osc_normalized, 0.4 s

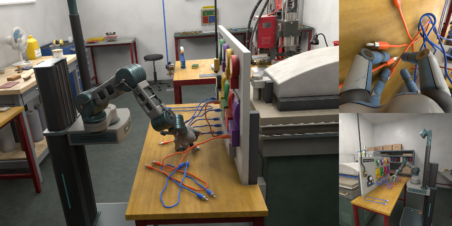R 493 -95 832, 19 70 -69, 80 29 52, 44, tips 0 -32 157, 31 0 158, 0 31 158, -31 0 157. Base. Camera 522 -1462 1522, -8 93 -36, 100 6 -7

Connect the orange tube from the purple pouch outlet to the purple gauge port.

[-0.017, 0.013, -0.021, 0.029, -0.003, 0.073, 0.58, 0.000, 0.034, 0.000, -0.034, 0.000, -0.001, 0.000, -0.034, -0.001, 0.035, 0.000, -0.001, 0.000, 0.000, 0.000]
